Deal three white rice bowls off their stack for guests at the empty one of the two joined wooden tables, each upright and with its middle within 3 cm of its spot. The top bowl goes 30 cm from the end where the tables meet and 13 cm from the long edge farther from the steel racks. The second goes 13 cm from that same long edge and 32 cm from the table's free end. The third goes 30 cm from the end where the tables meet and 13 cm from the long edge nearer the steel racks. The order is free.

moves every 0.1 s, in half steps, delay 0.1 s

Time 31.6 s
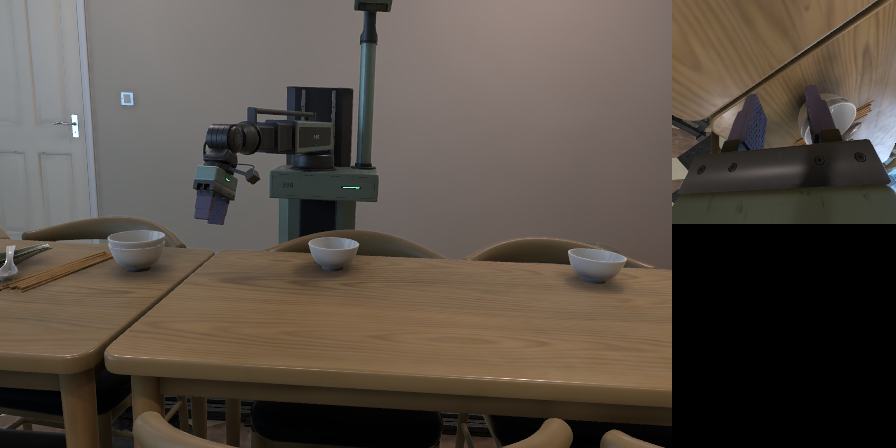C513 R432557517488593464469462413044e446512558

R398500501500518502500
R420500501500514502500
R446500500500510502500
R468500500
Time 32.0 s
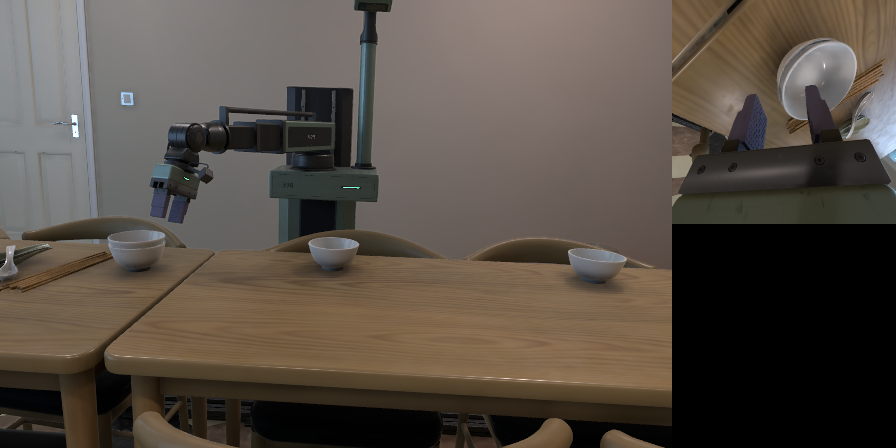C513 R410557518483593466458462417044e429512557

R484500501
hold
hold
hold
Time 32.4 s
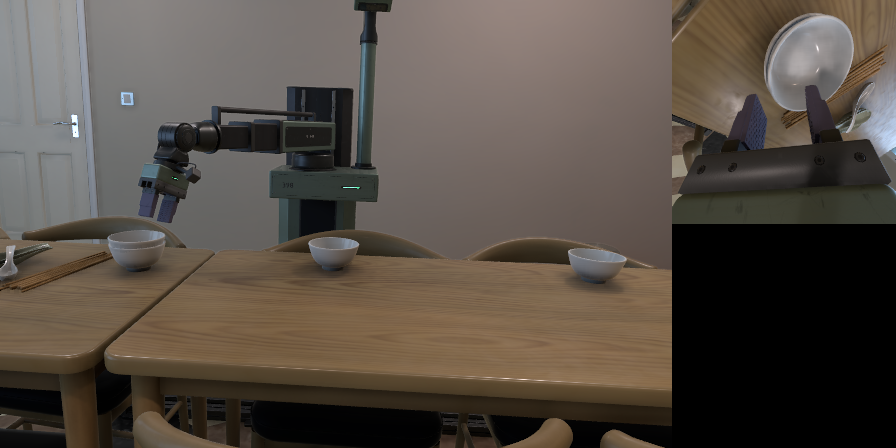C513 R405557518482592466457462418044e426512556

R500506498
R500518498e500518498
R500532500e500532498
R500540500e500540498
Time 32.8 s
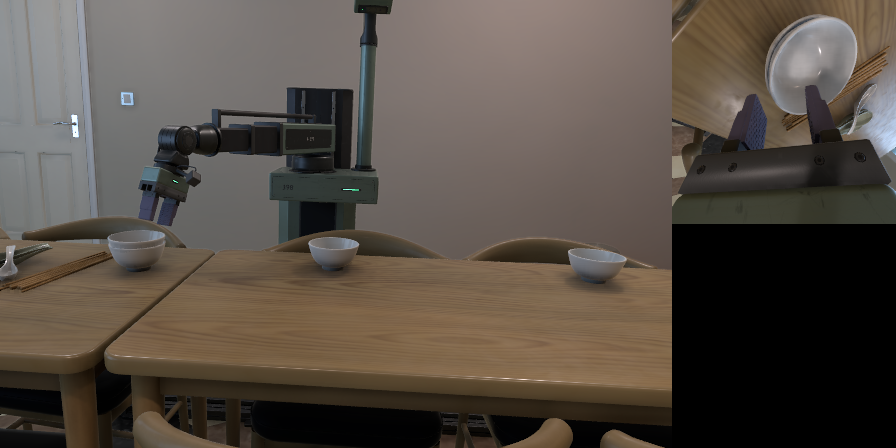C513 R405560518482592466457462418044e426514556

R500538500e500536498
R500524500e500524498
hold
hold
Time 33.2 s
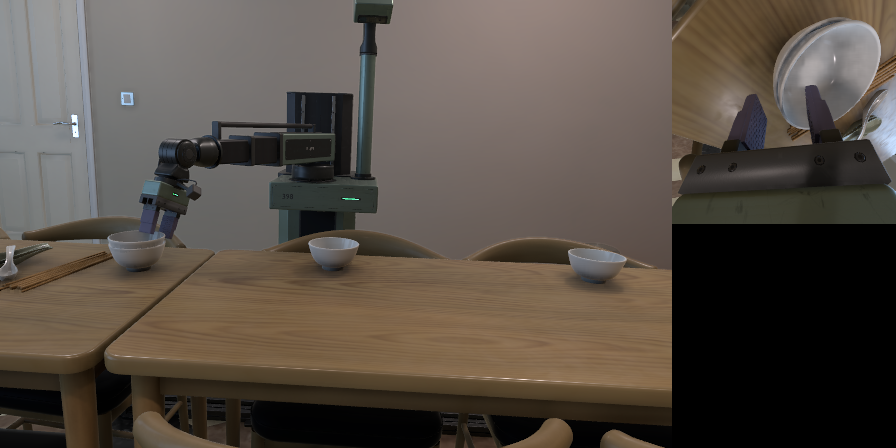C513 R405567518482592466457462418044e426521556

hold
hold
R500500500500502500460
R500500500500502500460
R500500500500500500460
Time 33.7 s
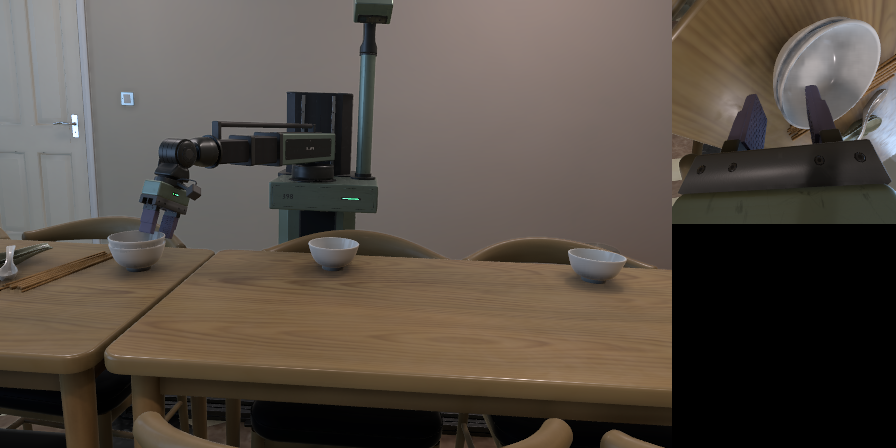C513 R405566518482592466456462419044e426521556

R500500500500498500462
hold
hold
hold
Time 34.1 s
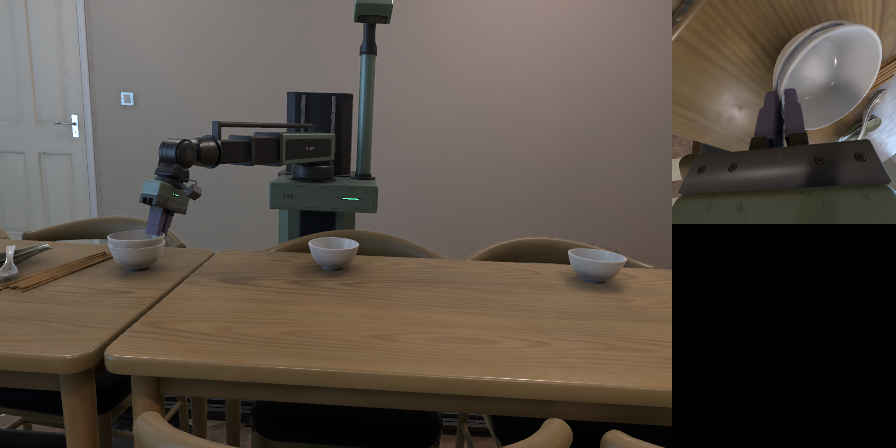C513 R405566518482592466457462418006e426521556

hold
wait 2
R500494500500500500500
R500482500e502482500
R500464500e502468502
